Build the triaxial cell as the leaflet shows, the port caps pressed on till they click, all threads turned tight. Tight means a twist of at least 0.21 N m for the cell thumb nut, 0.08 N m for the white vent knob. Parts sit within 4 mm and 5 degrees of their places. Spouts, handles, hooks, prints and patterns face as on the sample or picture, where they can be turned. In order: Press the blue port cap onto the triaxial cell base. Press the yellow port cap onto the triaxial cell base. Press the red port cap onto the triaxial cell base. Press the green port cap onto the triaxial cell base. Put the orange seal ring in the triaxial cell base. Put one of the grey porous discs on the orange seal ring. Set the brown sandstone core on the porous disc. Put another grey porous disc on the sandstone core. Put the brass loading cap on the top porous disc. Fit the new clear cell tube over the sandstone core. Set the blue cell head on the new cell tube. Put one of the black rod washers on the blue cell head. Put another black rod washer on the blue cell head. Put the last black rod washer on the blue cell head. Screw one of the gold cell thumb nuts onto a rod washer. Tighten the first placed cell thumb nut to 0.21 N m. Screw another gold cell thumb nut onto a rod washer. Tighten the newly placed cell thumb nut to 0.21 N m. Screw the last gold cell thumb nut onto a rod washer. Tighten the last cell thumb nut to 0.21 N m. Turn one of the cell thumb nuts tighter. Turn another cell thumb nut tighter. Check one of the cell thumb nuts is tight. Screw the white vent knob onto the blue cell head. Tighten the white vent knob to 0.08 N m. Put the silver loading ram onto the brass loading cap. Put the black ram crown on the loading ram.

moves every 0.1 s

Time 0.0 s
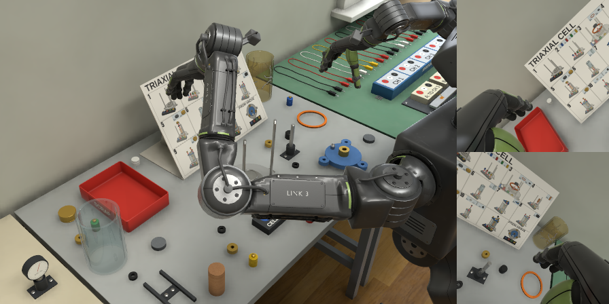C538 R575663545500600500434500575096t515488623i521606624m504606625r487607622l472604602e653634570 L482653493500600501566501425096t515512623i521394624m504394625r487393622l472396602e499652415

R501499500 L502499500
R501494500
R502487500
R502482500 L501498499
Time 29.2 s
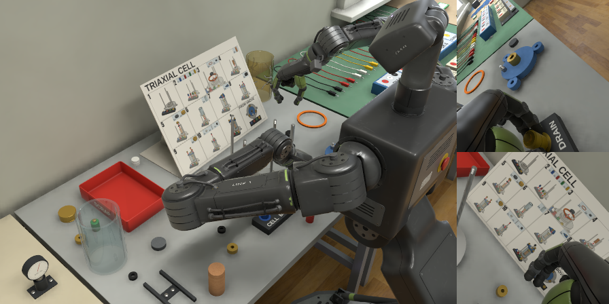C538 R542689557499600499407499536033t515523624i524571625m507571625r490540566l479539559e628653593 L549731509501600501434501425013t514467624i523439624m505439624r490457556l478458551e479682438

L500499499499500501500
L501496499
L501496499
hold
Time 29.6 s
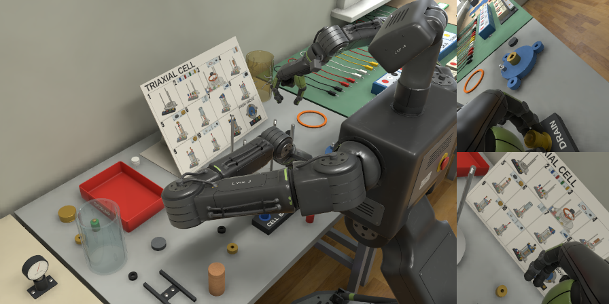C538 R542689557499600499407499536033t515523624i524571625m507571625r490540566l479539559e628653593 L549730509500600500434500425013t514466624i524438625m505439625r490457556l478458551e479682439

hold
L501496499t502482493i499509497m500509496
L501495499t500501500i500501500m500501500
Lt500502500i500498500m500498500
L501495499t500504500i500496500m500496500
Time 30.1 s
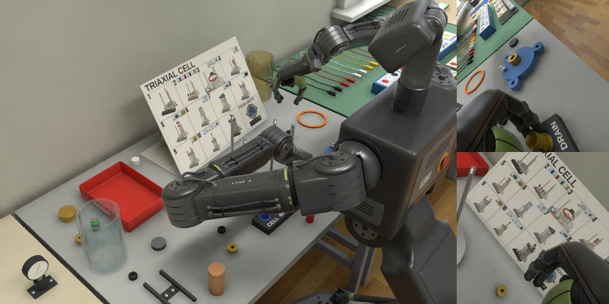C538 R542689557499600499407499536033t515523624i524571625m507571625r490540566l479539559e628653593 L549729509500600500434500425017t514469624i524437625m505437625r490457556l478458551e479682439

Lt500510500i500490500m500490500r500501502l500501501
L500496499t501510500m500490500r500503503l501503503
L500491499t501506500i500496500m501495500r500502506l500501504
L500482499r500501504l500501503
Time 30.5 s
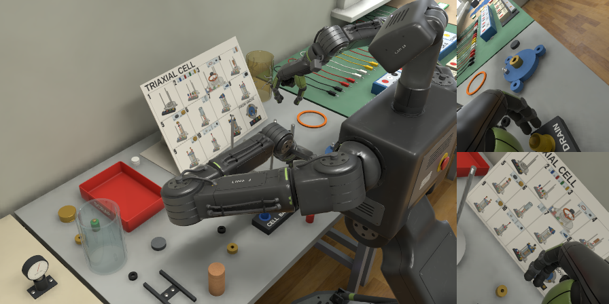C538 R542689557499600499407499536033t515523624i524571625m507571625r490540566l479539559e628653593 L549726509500600500434500425035t515478624i524428625m506428625r490460560l478460554e478680439

L500468499l500501506
R501499498 L500457499t500499500r500500502e495469507
R502502491500495500500 L501450499r500500502e495465507
R503506483500489500500 L500447499r500500502
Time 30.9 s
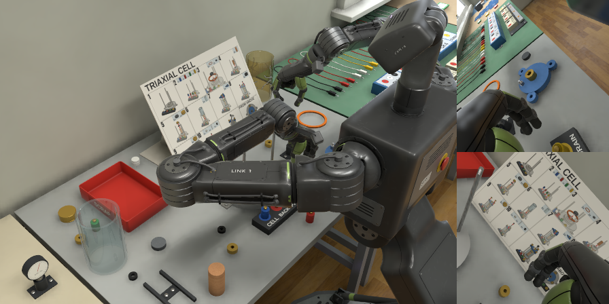C538 R542690554499600499405499531033t515523624i524571625m507571625r490540566l479539559e628653593 L549707509500600501434500425034t515477624i524429625m506429625r490460563l478461559e476669442

R505511472500482500500 L500447499r500500502l501500501
R506514463499476500500 L498448499499499500500r500500502
R507517457499471500500 L489450499499495500500r500500502
R508518454499469500500 L478455499500490500500
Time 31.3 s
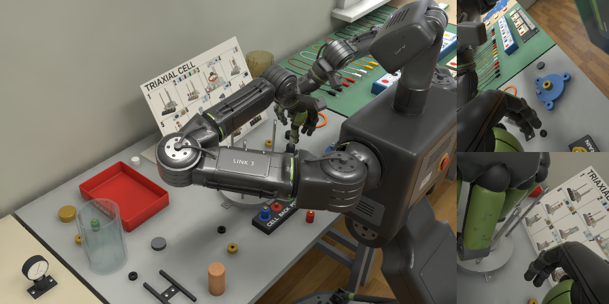C538 R545697538499600499400499493033t515523624i524571625m507571625r490540566l479539559e626657593 L546684509500600500438500421033t515477624i524429625m506429625r490460565l479461560e476655442

R508518453499469500500 L464468499500485500500
R507518453499469499500e480510500 L454481499500480500500
R507519452499469499500e474510498 L449491499500478500500
R507518453499469500500e469512495 L448497499500477500500
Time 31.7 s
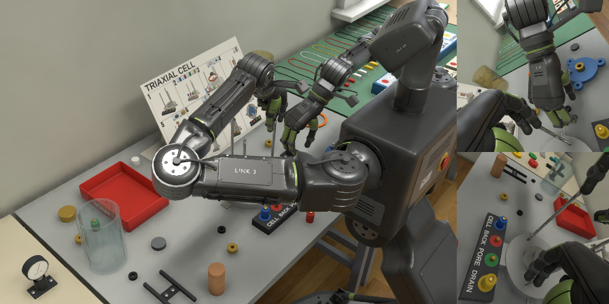C538 R548705518500600498414499448033t515523624i524571625m507571625r490540566l479539559e617662593 L525676509501600501464501407033t515477624i524429625m506429625r490460566l479461560e476652428

R508519454499469500500e466514493 L448500500500477501500
R509519454499469499500 L448500500500477501500
R508518455499469500500 L448498500500477501500
R508519455499469500500 L449499500500477501500e503498483
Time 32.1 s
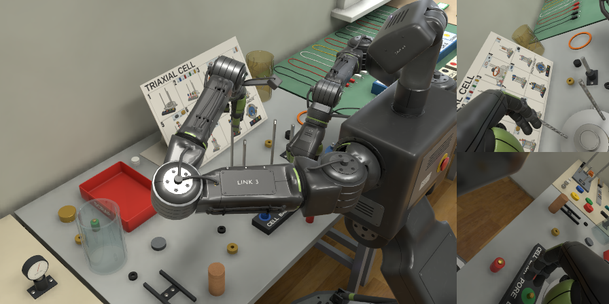C538 R552714497501600498447499415033t515523624i524571625m507571625r490540566l479539559e600668588 L502677508501600501499501400033t515477624i524429625m506429625r490460566l479461560e477653417

R508518456499470499500 L449499500500477501500
R507517460499473499500 L449500499500476501500
R505516474499482500500 L450503497500476500500
R504514488499491501500 L450506496500476501500
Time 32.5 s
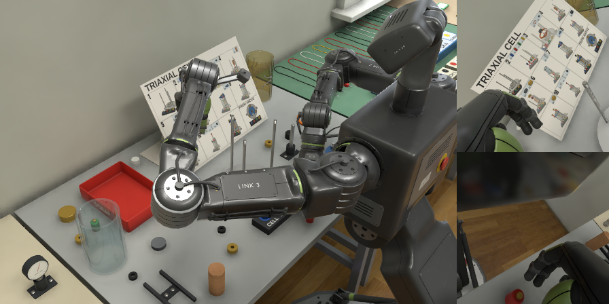C538 R554722482502600498478499402033t515523624i524571625m507571625r490540566l479539559e584674579 L478678507501600501535501406033t515477624i524429625m506429625r490460566l479461560e478653413

R502508497 L452509494500475501500
R502502500500500500500 L453512491500475501500
L454516487500475501500
R501499500 L455520484500475501500
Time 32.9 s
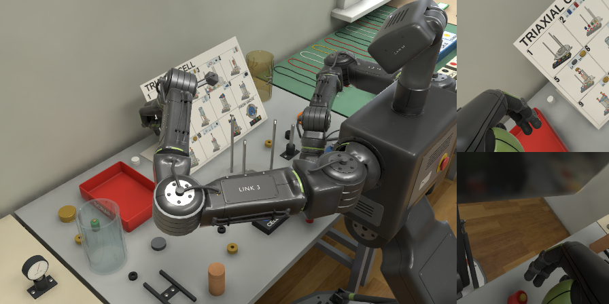C538 R554724482502600498479499402033t515523624i524571625m507571625r490540566l479539559e584676578 L457684502500600501567500426033t515477624i524429625m506429625r490460566l479461560e479656410

L459523482500475501500e502505492
L462525480500476501500e502504493
L464526478500477501500
L466529478500477501500
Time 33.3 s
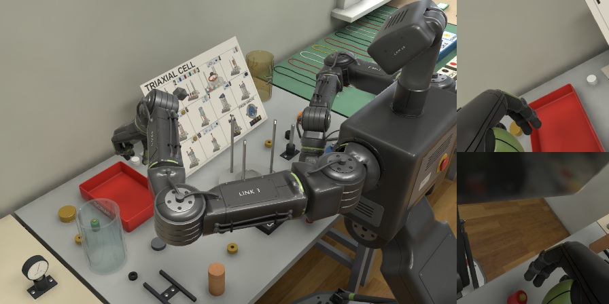C538 R554724482502600498479499402033t515523624i524571625m507571625r490540566l479539559e584676578 L440696492500600501589500455033t515477624i524429625m506429625r490460566l479461560e480658407

L466530477500477501500
L466530476500477500500
L466529476500477500500
L466529477500477501500
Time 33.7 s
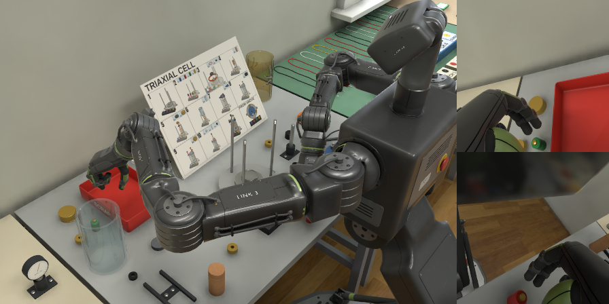C538 R554724482502600498479499402033t515523624i524571625m507571625r490540566l479539559e584676578 L424710481500600501599500489033t515477624i524429625m506429625r490460566l479461560e480663407

L467529478500477501500
L471527480499480501500e497505512
L481522487499487501500e498505510
L492515495500494501500e499506506
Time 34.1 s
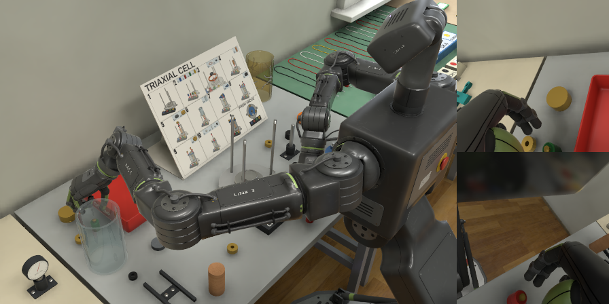C538 R554724482502600498479499402033t515523624i524571625m507571625r490540566l479539559e584676578 L413721474500600500599500514033t515477624i524429625m506429625r490460566l479461560e478666412

L499508498
L501501500
L502498500500500500500
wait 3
R501499501 L502498501
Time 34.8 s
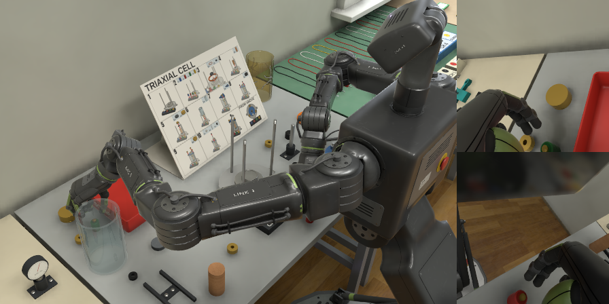C538 R554724482502600498479499402033t515523624i524571625m507571625r490540566l479539559e584676578 L413723473500600500599500514033t515477624i524429625m506429625r490460566l479461560e478667412

hold
hold
hold
R501505499500500501500
